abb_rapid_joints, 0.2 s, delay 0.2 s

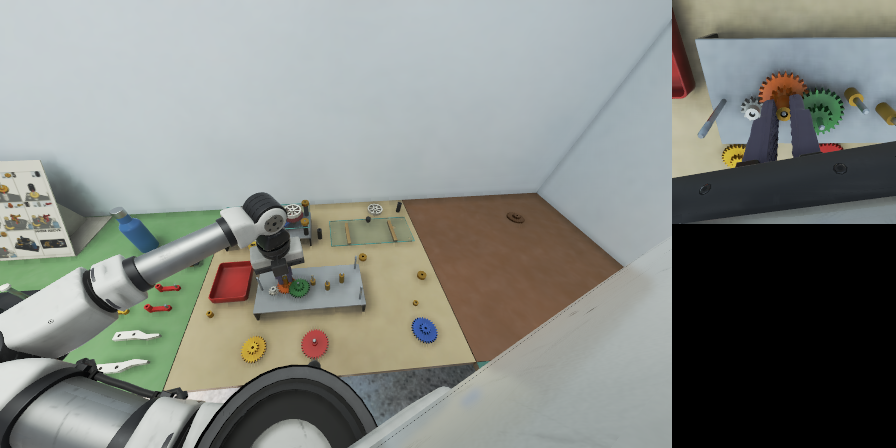R joints -59 94 87 134 84 89 113, 581 -51 85, 0 0 -100, -14 -99 0, 13. Torso joints 559. Base. Camera 243 -35 593, 64 -31 -71, -43 -90 0
MoveAbsJ [-58.8,94.4,86.7,133.9,84.3,89.2,112.9], vmax, fine, tool0;
g_MoveTo 12.7;
Set_torso [559.3];
Set_base [0.0,0.0,0.0];

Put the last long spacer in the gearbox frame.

MoveAbsJ [-58.8,94.3,86.8,133.9,84.5,89.1,112.9], vmax, fine, tool0;
g_MoveTo 27.7;
Set_base [0.0,-0.1,0.0];
